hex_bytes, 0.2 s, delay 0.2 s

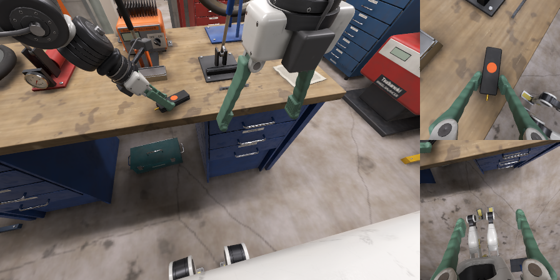R 90 211 197, 0 100 0, 98 0 21, 124. L -156 368 410, 39 87 30, 61 0 -79, 41. Camera 1254, 0 83 56, 100 0 0

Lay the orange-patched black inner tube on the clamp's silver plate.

8008008008008008000008747D37027F080284BB6F
